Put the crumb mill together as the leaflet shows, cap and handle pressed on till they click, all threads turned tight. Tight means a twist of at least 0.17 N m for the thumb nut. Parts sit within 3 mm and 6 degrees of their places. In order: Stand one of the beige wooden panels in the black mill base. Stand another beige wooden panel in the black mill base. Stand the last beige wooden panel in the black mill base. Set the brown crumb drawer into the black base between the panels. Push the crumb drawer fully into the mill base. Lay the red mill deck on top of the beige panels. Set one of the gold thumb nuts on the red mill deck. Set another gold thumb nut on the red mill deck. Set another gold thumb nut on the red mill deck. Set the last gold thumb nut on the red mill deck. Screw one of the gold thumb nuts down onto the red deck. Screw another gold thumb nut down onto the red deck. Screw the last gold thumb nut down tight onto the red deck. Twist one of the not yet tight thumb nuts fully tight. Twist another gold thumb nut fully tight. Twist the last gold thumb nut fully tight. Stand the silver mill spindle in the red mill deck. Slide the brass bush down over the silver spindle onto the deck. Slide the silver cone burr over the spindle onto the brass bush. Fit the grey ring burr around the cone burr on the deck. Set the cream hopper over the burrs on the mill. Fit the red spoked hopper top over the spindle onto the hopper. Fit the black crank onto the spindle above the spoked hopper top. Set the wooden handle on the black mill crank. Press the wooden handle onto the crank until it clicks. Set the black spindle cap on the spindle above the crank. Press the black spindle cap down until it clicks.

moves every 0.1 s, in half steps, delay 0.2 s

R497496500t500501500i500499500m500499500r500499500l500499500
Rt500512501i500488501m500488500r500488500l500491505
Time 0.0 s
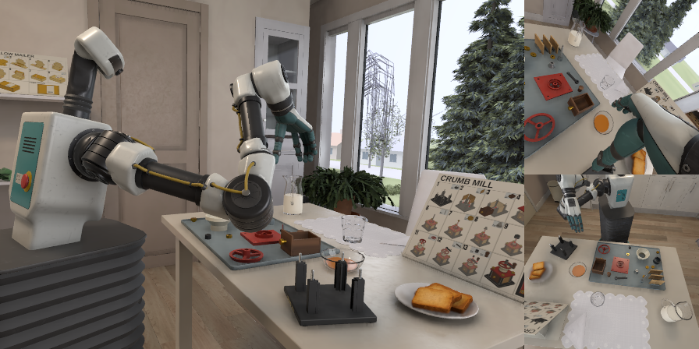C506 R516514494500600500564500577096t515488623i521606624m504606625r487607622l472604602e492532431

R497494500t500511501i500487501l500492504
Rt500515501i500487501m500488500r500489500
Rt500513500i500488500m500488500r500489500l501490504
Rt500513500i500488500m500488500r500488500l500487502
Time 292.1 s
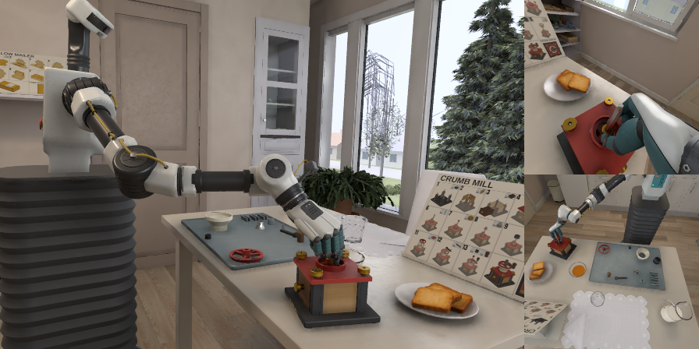C506 R538564444526594524567500426010t516527625i516560626m507544566r490542559l479540553e427521458

R496454502t499490499i499515499r500498503l500499504
R497436500t499496500i499511500m499501504r500498503
R497428500i500504500m499499505r500498503l500499504
R497424500t500502500m500499505r500500502l500500502
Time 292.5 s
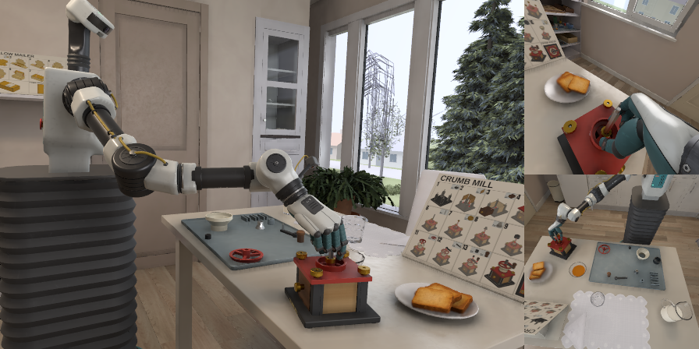C506 R538559444526594524567500426023t516519625i515570626m507544568r490541561l479540555e427519456

R496426502r500500502l500500502
R496436502m500500502r500500502
R496450502r500500502
R497472500
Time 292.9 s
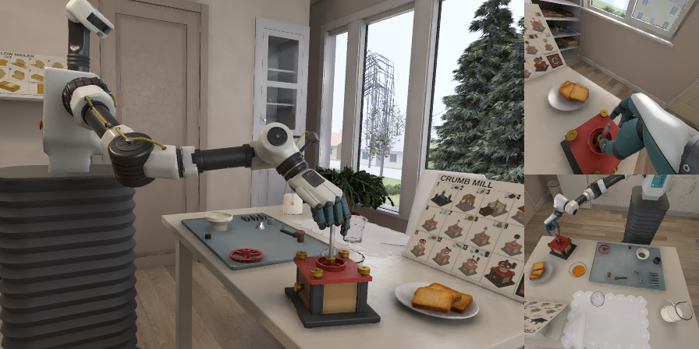C506 R538545444526594524567500426025t515519624i515575626m507543573r490540564l478539559e427513452

Rr500501501
hold
hold
hold
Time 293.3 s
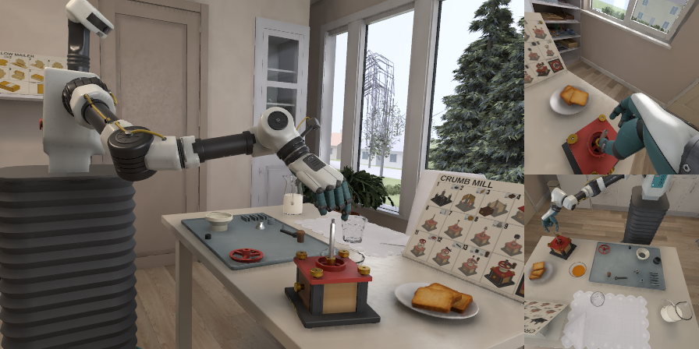C506 R538539444526594524567500426025t515519624i515575626m506543574r490540566l478539559e428510451

hold
R496494502
R495494504
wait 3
Rt500499500i500501500m500500501
Rt500493502i501509502m499501510
Rt500482501i503516501m498514534
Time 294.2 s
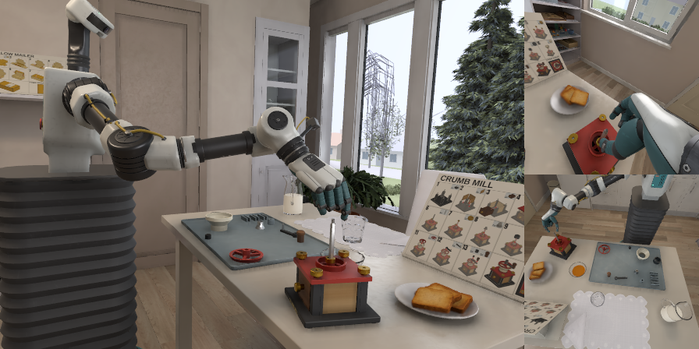C506 R538539444526594524567500426025t515519624i515575626m506543574r490540566l478539559e428510450

Rt500475500i506526499m498537547
Rt500476497i507522497m499558539
Ri506515497m502545518
Rm502530503
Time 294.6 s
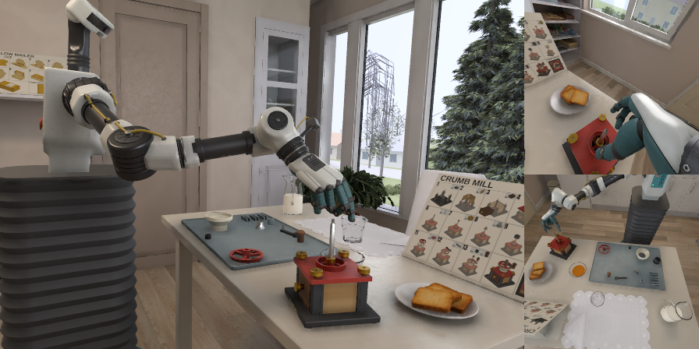C506 R538539444526594524567500426067t515498626i519596627m504564616r490540566l478539559e428510450

Rm502512499
hold
Rm500503500
hold
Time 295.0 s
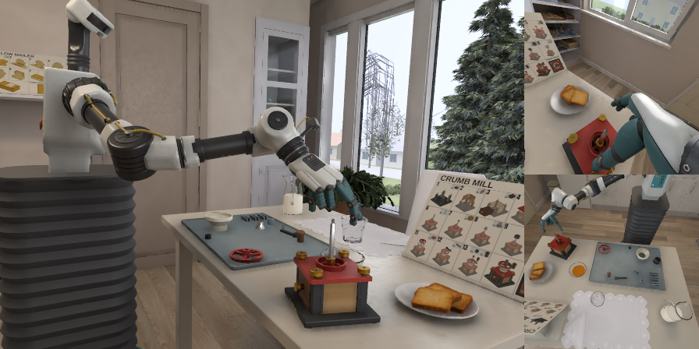C506 R538539444526594524567500426096t515488623i524606624m506604625r490540566l478539559e428510450

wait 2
R492472514500494500500t500515501i500486501m500490500
R489454534499488502500t500517501i500484501m500488500
R481470558496476502500t500516501i500486501m500488500
R477502582496466502500t500514500i500488500m500488500
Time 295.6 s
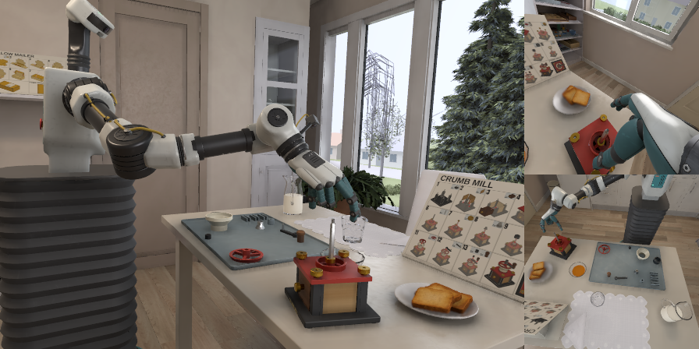C506 R538535446525594524569500428089t515495624i524598625m506602625r490540566l478539559e427509449

R475518592495462504500t500507500i500488500m500488500
R475522592495462504500t500507500m500488500
R473524594495462504500t500505500m500495500
R473524594496462502500m500495500
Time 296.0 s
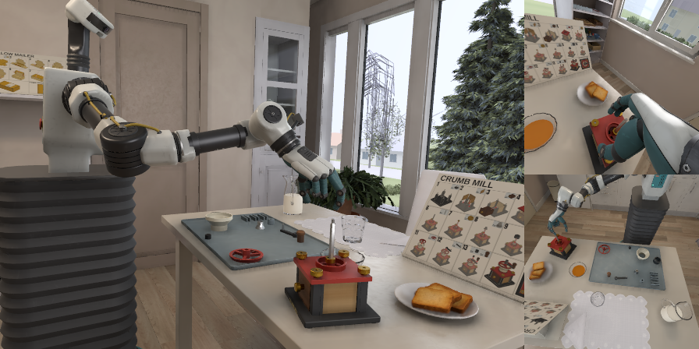C506 R533536462517595526584500446058t515511624i524582625m506586625r490540566l478539559e425507447

R475522595496462502500t500501500i500498500m500499500
R475522595496462502500t500505500i500496500m500496500r500500498l501500499
R475522595494462501500t500501500i500499500m500499500r499500500l501500500
R473522594494460501500t500506500i500498500m500497500r500500499l501500499
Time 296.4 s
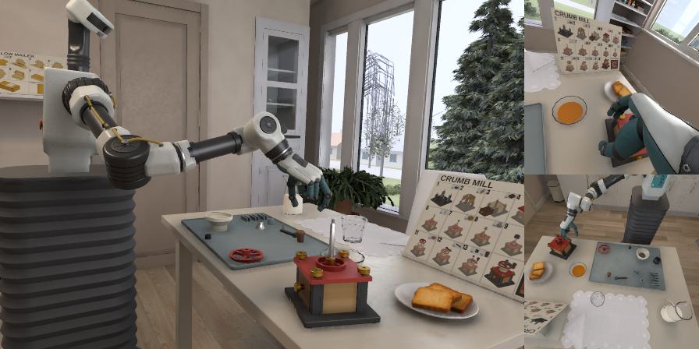C506 R528542482508596526596500471050t515515624i524578625m506581625r490540566l478539559e424515451

R473522594494460501500t500498500i500502500m500499500r500500501l500500501
R475522595494462501500
R476522593493462500500
R473524594494462498500
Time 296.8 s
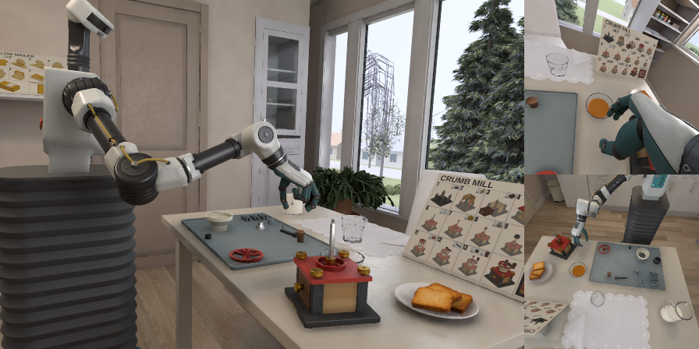C506 R522548502500597523600500499045t515517624i524577625m506579625r490540565l479539559e426526461

R473524594494462498500
R473524594496462499500
R473522594494462498500
R472522593494462498500
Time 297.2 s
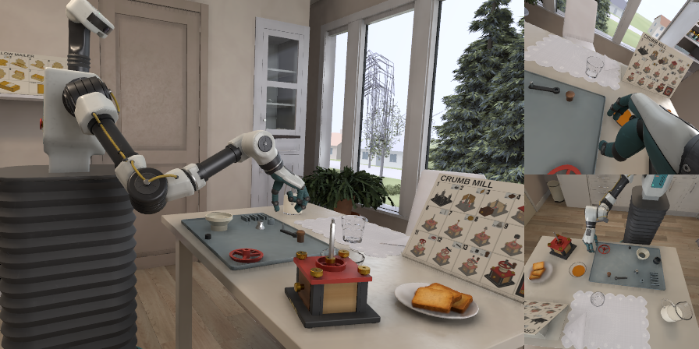C506 R517553521495598517596500527048t515515624i524578625m506579625r490540566l479539560e426536477

R473522594495462497500
R473522594495462497500
R473522594495462497500
R472522593496462495500
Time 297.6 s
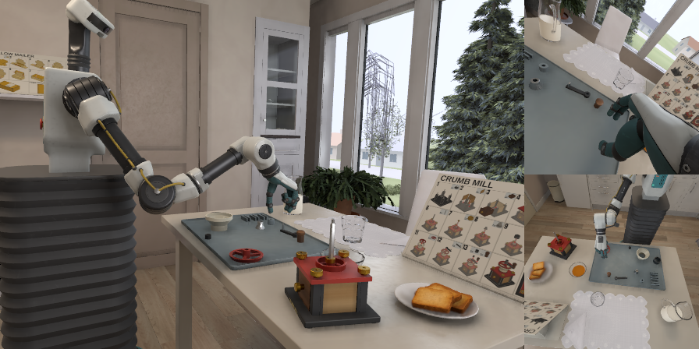C506 R512559541493599512585500553048t515515624i524578625m506579625r490540566l479539560e426542495

R472522593496462495500
R472524593496462495500
R472522595496462495500
R472524593496462495500
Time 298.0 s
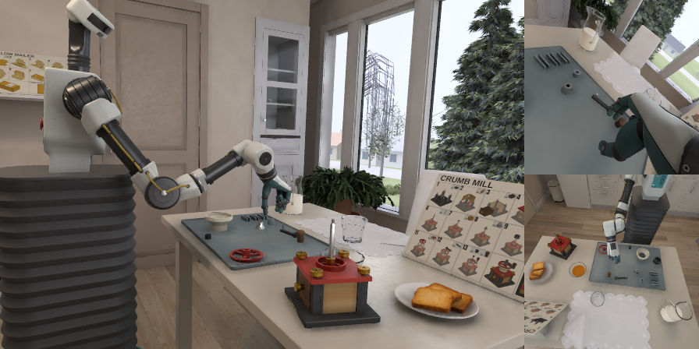C506 R506565560493600506567500574048t515515624i524578625m506579625r490540566l479539560e424544513

R472522593497462493500
R472522593497462493500
R472522593499464494500
R472520588499464494500
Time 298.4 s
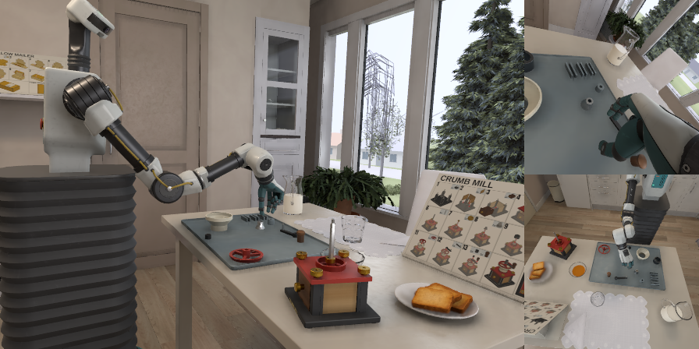C506 R501570580496600502544500590048t515515624i524578625m506579625r490540566l479539560e423541528

R477516572499470494500
R482512553499478494500
R489506529500488497500
hold
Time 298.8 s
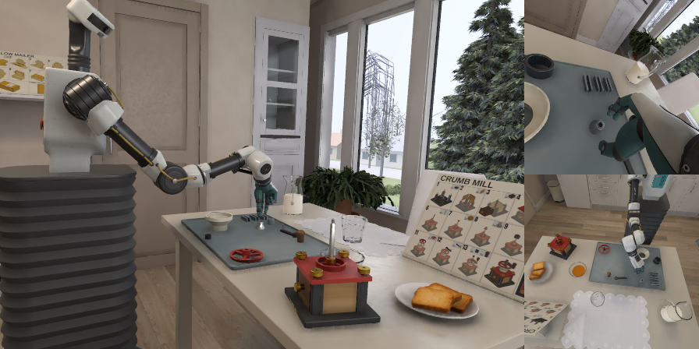C506 R496575597499600500521500598048t515515624i524578625m506579625r490540566l479539560e422536541

hold
hold
hold
hold
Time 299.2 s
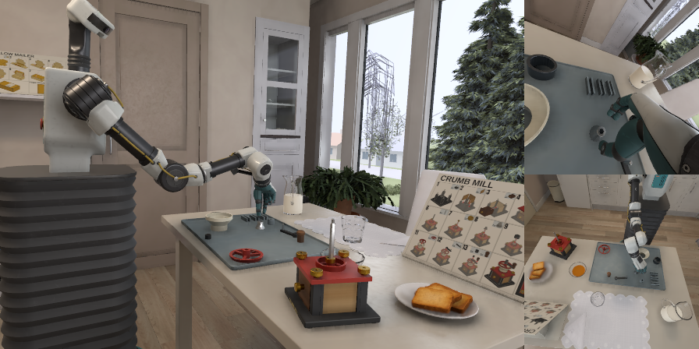C506 R496576599500600500517500598048t515515624i524578625m506579625r490540566l479539560e422534543

R498498499
hold
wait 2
R497510500t500505500i500495500m500495500
R497522500
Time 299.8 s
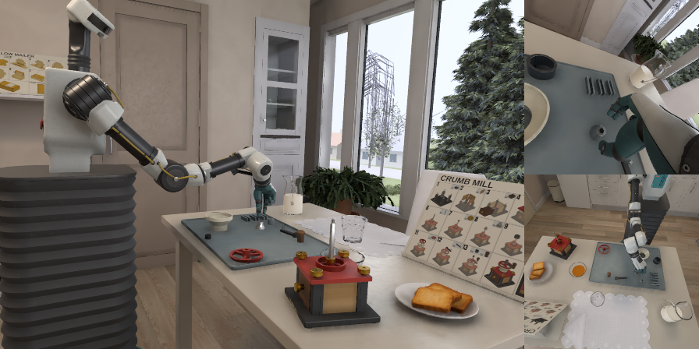C506 R496576599500600500518500598048t515515624i524578625m506579625r490540566l479539560e422534543

R497532500i500495500m500495500
R497530500t500504500i500495500m500495500
R497524500t500504500i500495500m500495500
R497514500i500495500m500495500
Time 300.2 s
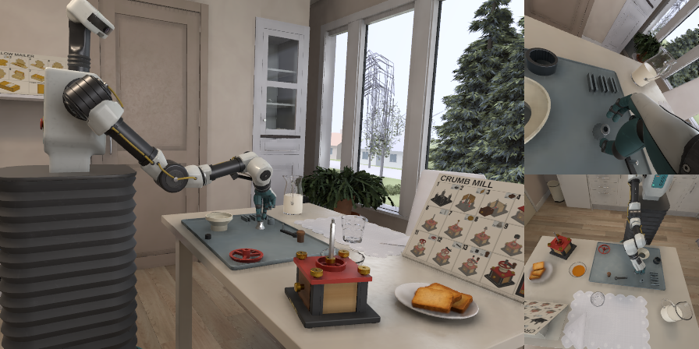C506 R496581599499600500518500598038t515520624i524573625m506573625r490540566l479539560e422535542

Rt500504500i500495500m500495500
Rt500504500i500495500m500495500
Rt500504500i500495500m500495500
Rt500504500i500495500m500495500
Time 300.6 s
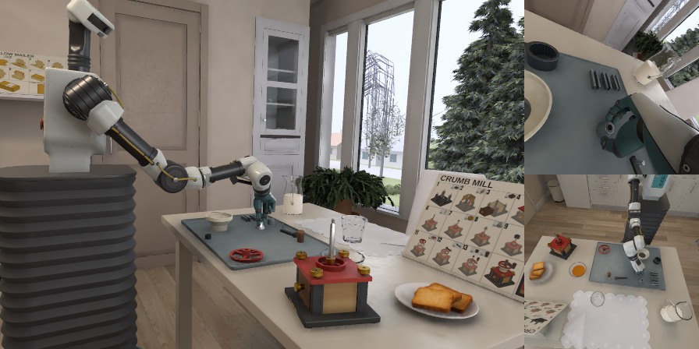C506 R496585599500600500518500598028t515524624i524567625m506567625r490540566l479539560e422535542

R497498500t500504500i500495500m500495500
Rt500504500i500495500m500495500
Rt500504500i500495500m500495500
Rt500505500i500499500m501500500
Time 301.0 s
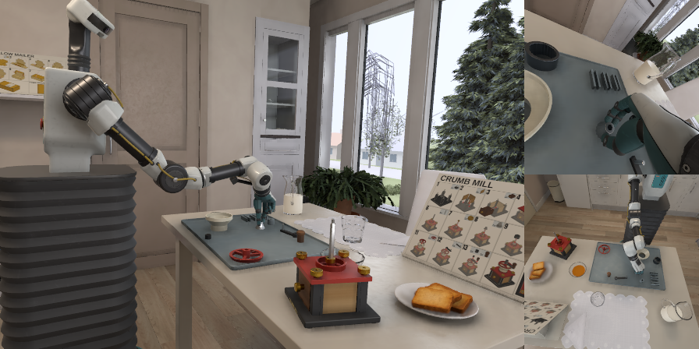C506 R496585599500600500518500598017t515528624i524561625m506561625r490540566l479539560e422535542

R497494500t500506499i499497499m500497499l500500499
R497478500t501512497i499495498m500494497r500500497l500500497
R497462500t501517494i498491496m499491495l501500497
R499452502r500500497
R497456500t501517494i498490497m500489496r500500497l501501498
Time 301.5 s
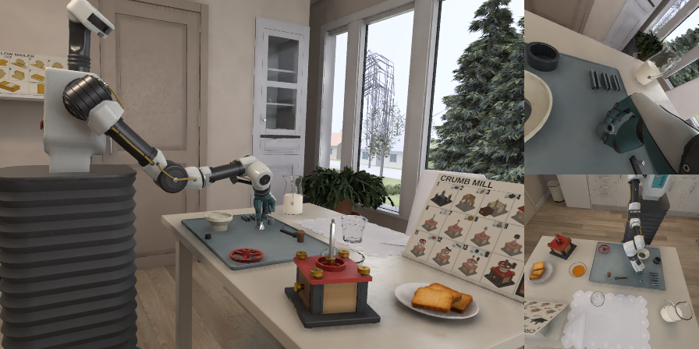C506 R496584599499600500518500598014t515531625i524559626m506560626r490540565l478539559e422535542

R497472500i499492498m500489496l501500498
Rt501516495r500500497l500500498
Rr500500497l500500498
hold
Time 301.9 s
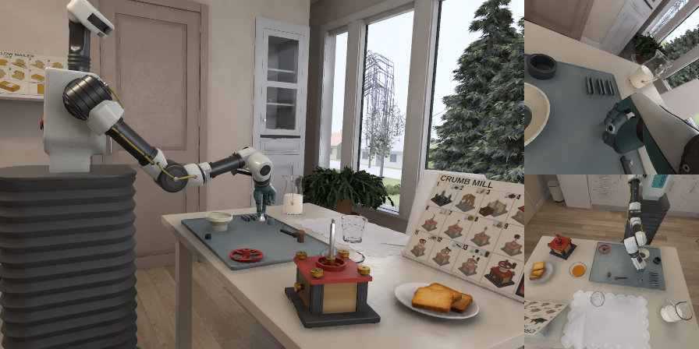C506 R496576599500600500518500598011t515532624i523557625m506560626r490540562l479540556e422535543

R500494497500502500500r500501497l500501498
R506488475500508500500
R512480448500512500500
R518472422501518498500r499501499l500501498
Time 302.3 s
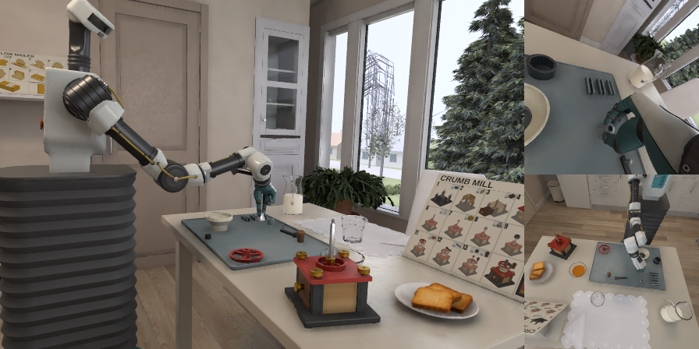C506 R496576598499600500519500598011t515532624i524557625m506559626r490540558l479540553e422535543

R523466408501522498500
R524466400500526500500
R527464399498526499500r500501499
R525464398498526499500
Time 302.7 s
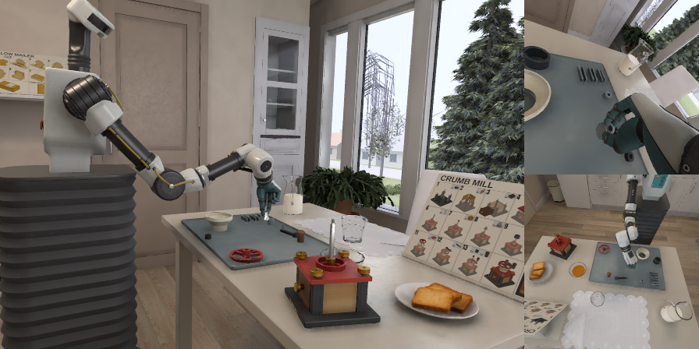C506 R501570581500600501532499595011t515532624i524557625m506559626r490541557l478541551e422540533

R526464401500524500500
R527466399501524498500
R527466399501524498500
R524464400500526500500
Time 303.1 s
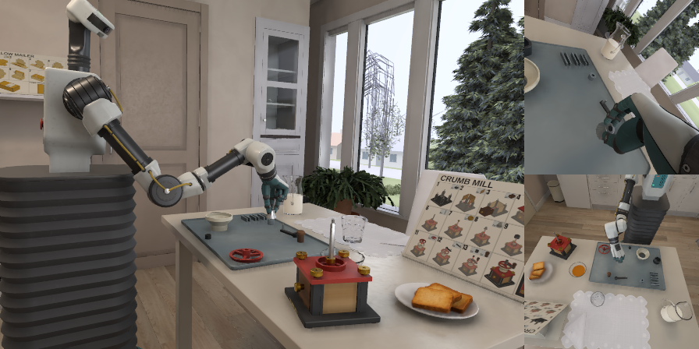C506 R507564560501600501549499587011t515532624i524557625m506559626r490542556l478542551e425543517

R524464400498526499500
R526464401498524499500
R526464401498524499500
R527462399500526497500
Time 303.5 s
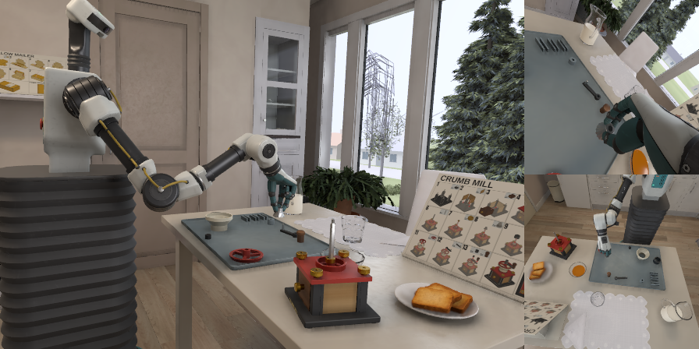C506 R512557538502600500565498576011t515532624i524557625m506559626r490542556l478542551e428541497

R524466400501526498500
R525464398500526500500
R526464401498524499500
R526464401500524497500
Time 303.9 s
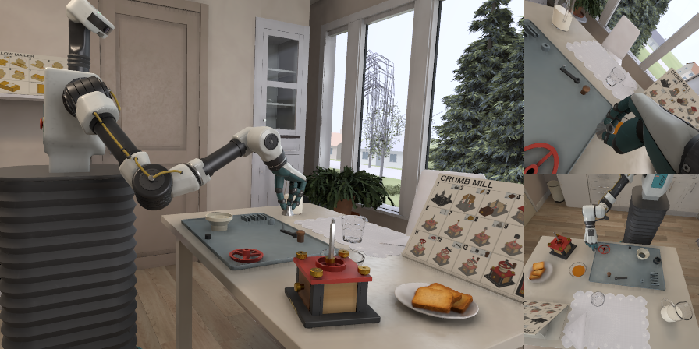C506 R518550517503600500578498563011t515532624i524557625m506559626r490542556l478542551e429533478

R526464401500526497500
R524464400498526499500
R524464400498524499500
R526464401498524499500
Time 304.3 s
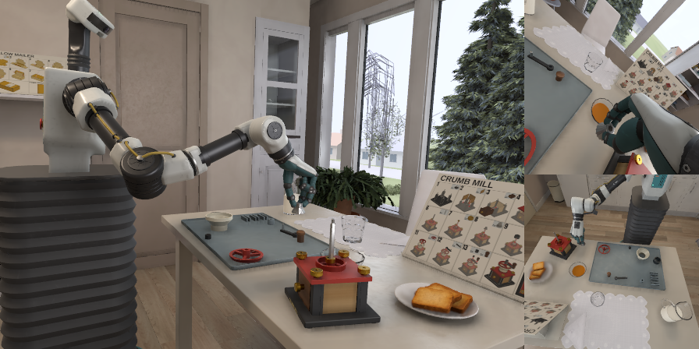C506 R524544498504600500587497550011t515532624i524557625m506559626r490542556l478542551e429522462

R526464401498526499500
R526464401498526499500
R524462400500526497500
R526462401500524497500
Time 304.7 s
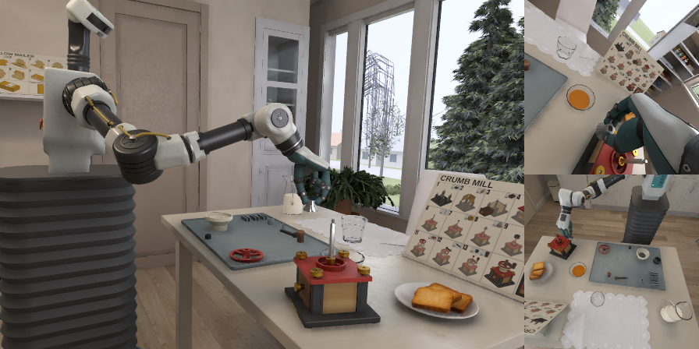C506 R531537474504600498595497531011t515532624i524557625m506559626r490542556l478542551e429512453

R524466402498524499500
R520474416498522499500t502517495i499494498m499489495r500501500
R514486434498518499500
R508508461498510499500
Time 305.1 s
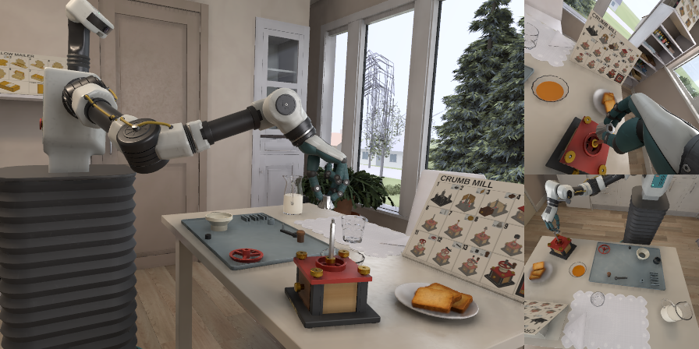C506 R536530452504600498599496513011t515532624i524557625m506559626r490542556l478542551e433506453

R501524484498504499500
R498518496
hold
hold
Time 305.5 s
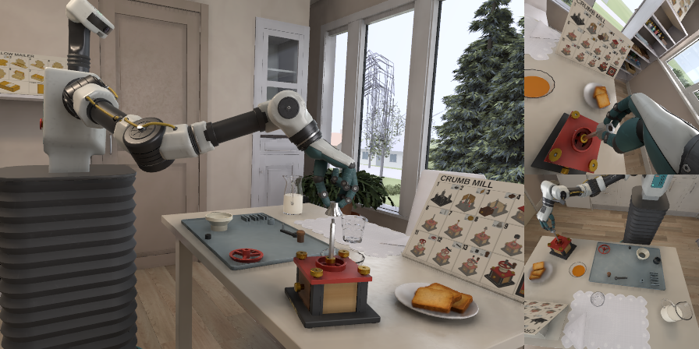C506 R539533445504600497600496507011t516532624i524557625m506559626r490543556l478542551e435505456

hold
R494496501
hold
R495496504500498500500
R494496505502494501500
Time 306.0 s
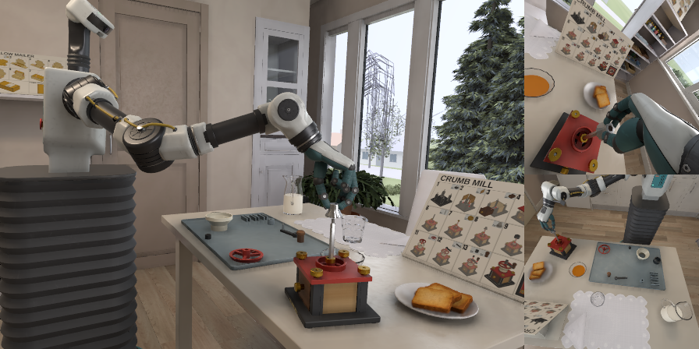C506 R539534445504600496600496507011t516532624i524557625m506559626r490543556l478542551e435506456

R494496505502494501500
hold
R494496501
hold
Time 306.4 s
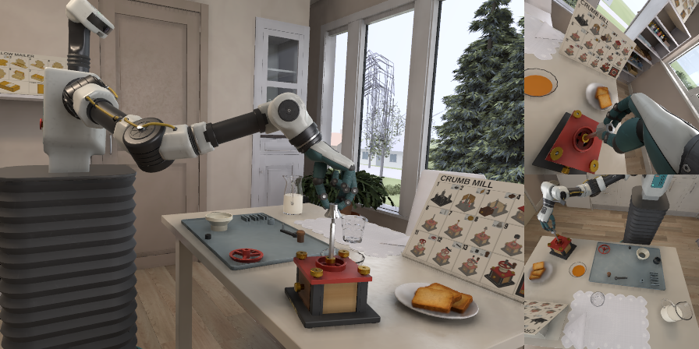C506 R538534445504600497599496510011t516532624i524557625m506559626r490543556l478542551e435505456

hold
hold
hold
R493494503
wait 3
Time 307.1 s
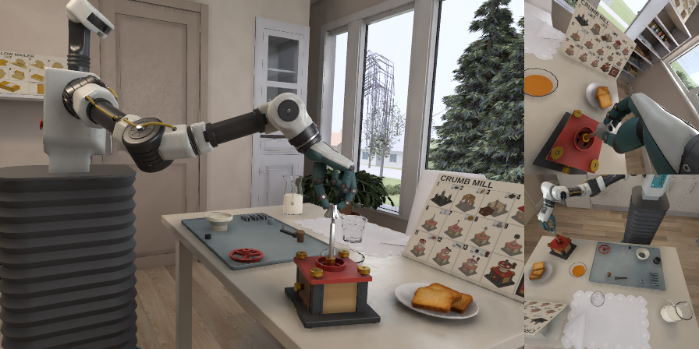C506 R538534446504600497599496510011t516532624i524557625m506559626r490543556l478542551e435505455

R496502502501498498500
R497508500
R497512500
R496510502
R496508502498500499500t500517494i498494498m500488494
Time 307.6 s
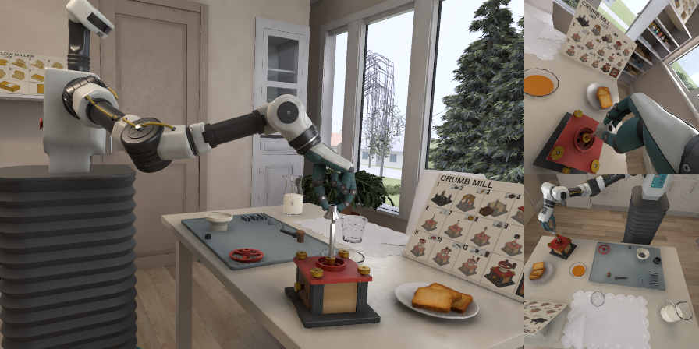C506 R538535445504600498599496511011t516532624i524557625m506559626r490543556l478542551e434505455

R496506502
hold
R496498499
hold
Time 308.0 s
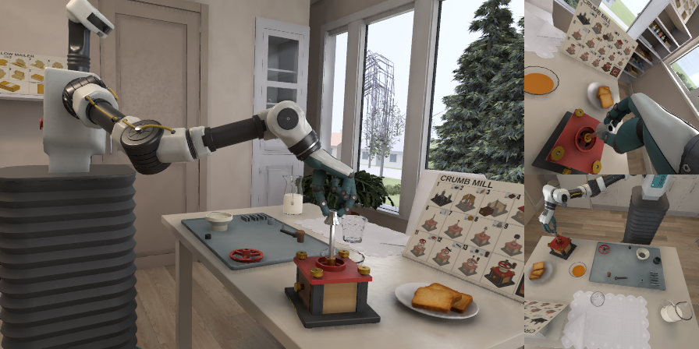C506 R538538446505600497599495511011t516532624i524557625m506559626r490543556l478542551e434507455

hold
R494514501
R494532501
R496544502
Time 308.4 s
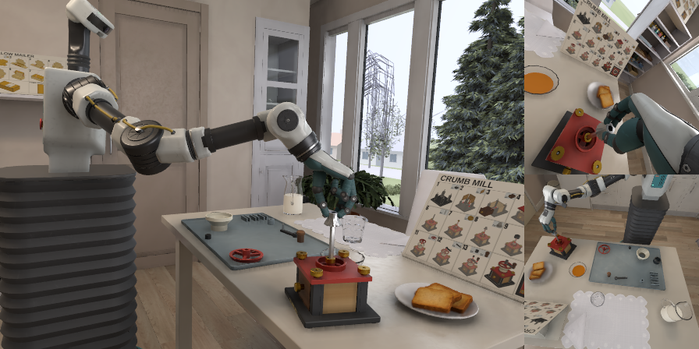C506 R538538445505600497599495511011t515532624i524557625m506559626r490543556l478542551e434507455

R496544502
R496542502
R494538501
R496528502
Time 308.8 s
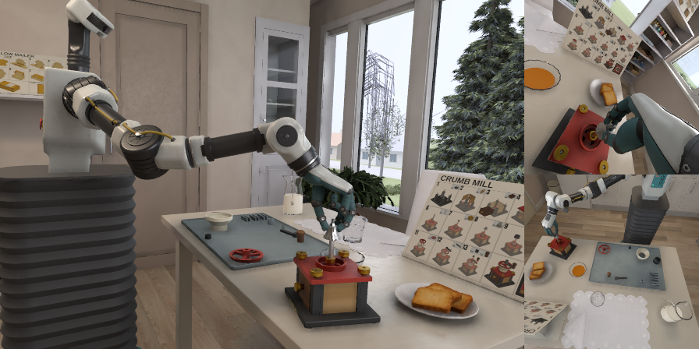C506 R538547446505600497599495511011t515532624i524557625m506559626r490543556l478542551e433510456

R496520502
R496514502
R496512502
R494506501
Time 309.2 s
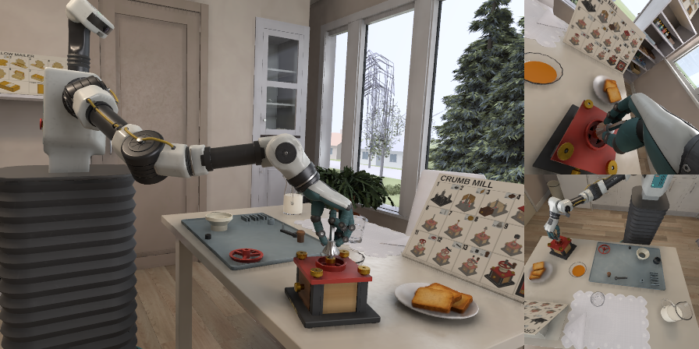C506 R538555445505600497599496511011t515532624i524557625m506559626r490543556l478542551e433513458

hold
hold
hold
R496494502t500509498i499497499m500494497
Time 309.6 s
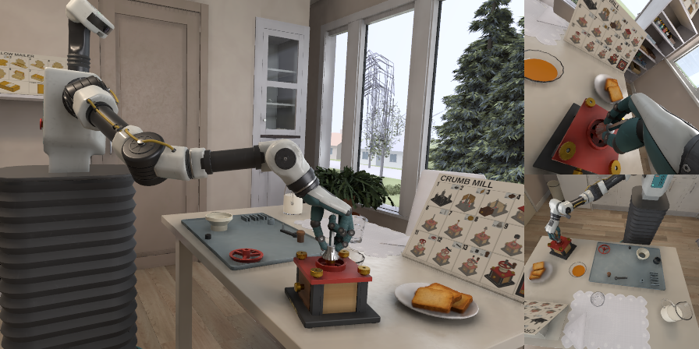C506 R538557446505600497599495511011t515532624i524557625m506559626r490543556l478542551e433513458

Rt500499500i500499500m500499500
Rt500498500i500502500m500502500
Rt500496500i500504500m500504500
Rt500491500i500513500m500512500r500499502l500499501
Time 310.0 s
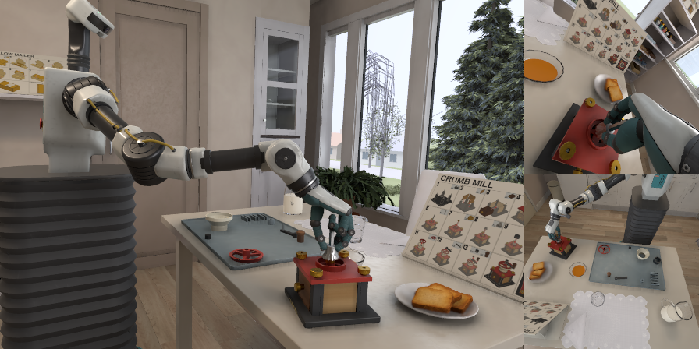C506 R538557446505600497599495511013t515530625i524557625m506560626r490543556l478542551e433513458

R497490500t500488500i500517500m500515499r500498504l501497503
R497466500t500492500i500513500m500511500r500499503l501498505
R494440501t500497500i500506500m500504500r500499506
R494418501r500499505
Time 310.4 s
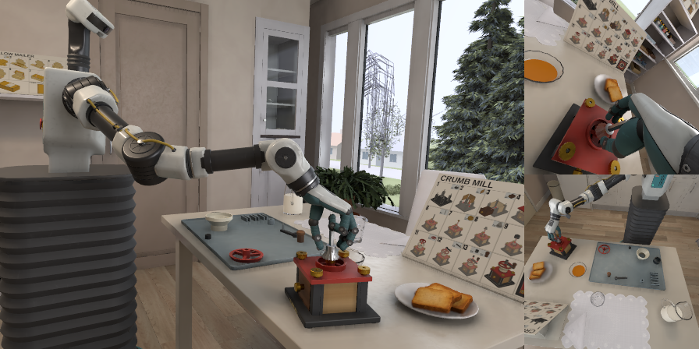C506 R538556446505600497599496511036t515520625i524571625m506573625r490541559l478540553e433513458

R494410501r500499505l500501503
R496418502r500500502l500500503
R496436502r500500502
R496460499
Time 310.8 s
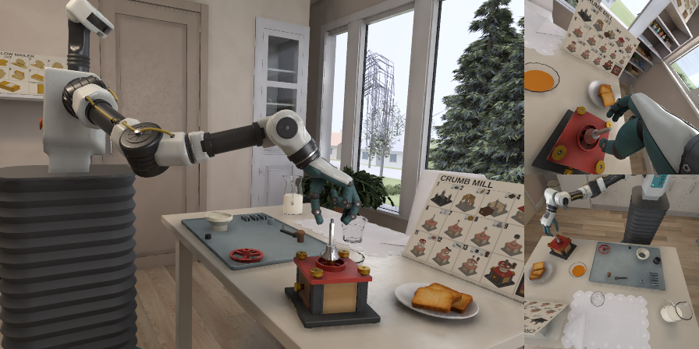C506 R538540446505600497599495511040t515519625i524574625m506574626r490540565l479540557e433508455

Rl500500501
hold
hold
hold
B499500501
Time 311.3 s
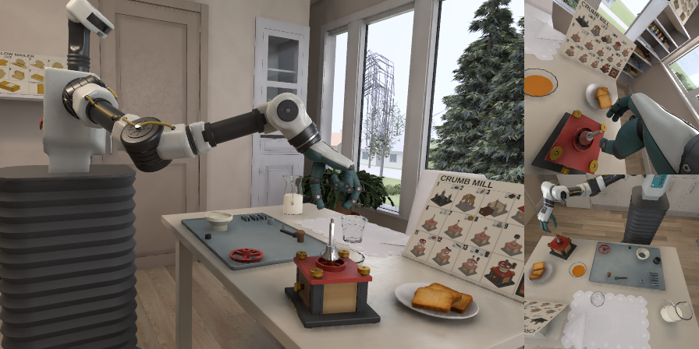C506 R538534445505600497599495511040t515519625i524574625m506574626r490540566l478539559e434505454

R496496502 B493501511
B482502528
B472503544
B468504550
B471504545
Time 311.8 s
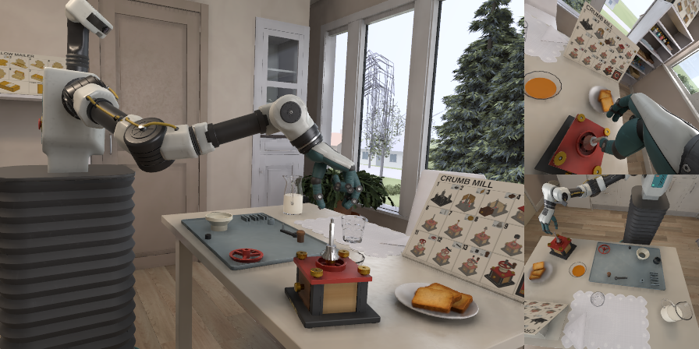C506 R540535452505600498599496515040t515519625i524574625m506574626r490540566l478539559e434505456

B480503531
hold
hold
hold
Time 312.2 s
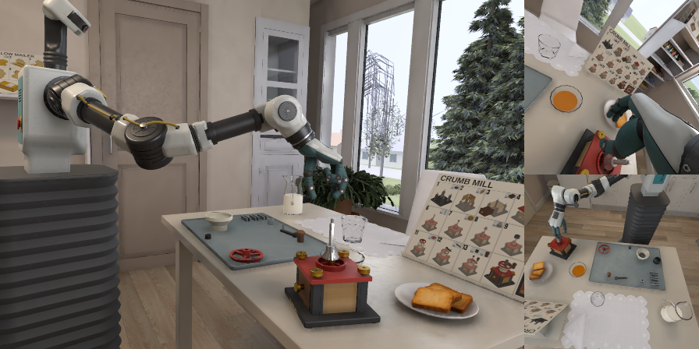C506 R536533471506600498596495527040t515519625i524574625m506574626r490540566l478539559e434505464

hold
hold
hold
hold
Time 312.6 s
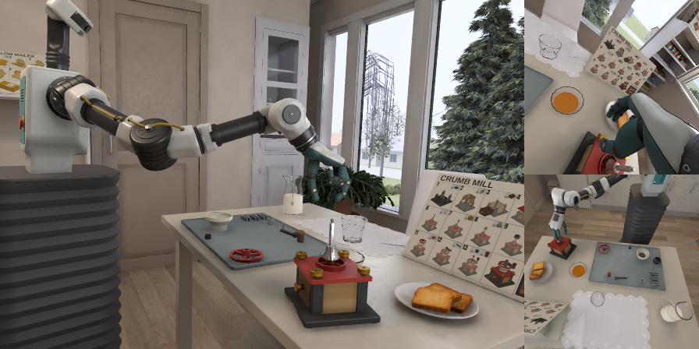C506 R539535473505600498596496527040t515519625i524574625m506574626r490540566l478539559e434505464

hold
hold
hold
R483502525502494501500t500498500i500502500m500502500
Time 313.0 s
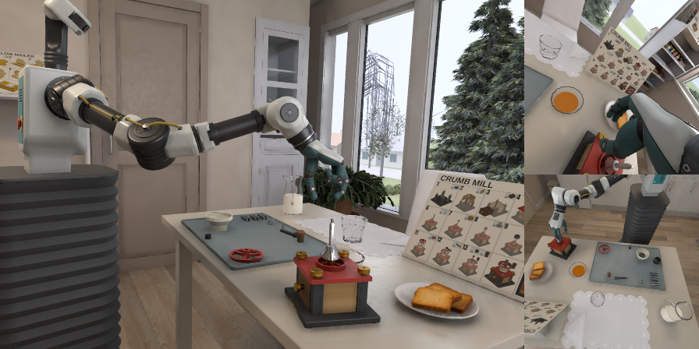C506 R538534472505600498596495527040t515519625i524574625m506574626r490540566l478539559e434505464

R466508549503486500500t500486500i500514500m500514500
R451514573504480501500t500479500i500521500m500521500
R443516585505478503500
R442520594507476505500m500510499
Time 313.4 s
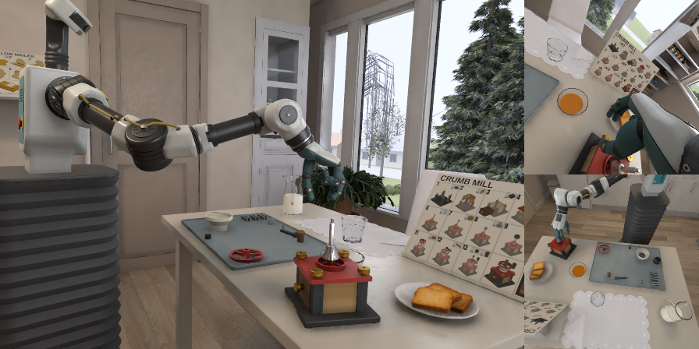C506 R535535477505600499595495532046t515516625i524578626m507578626r490540566l478539559e431505460

R441520595507474505500
R441520595507474505500
R443520595505474503500
R442520596507474505500
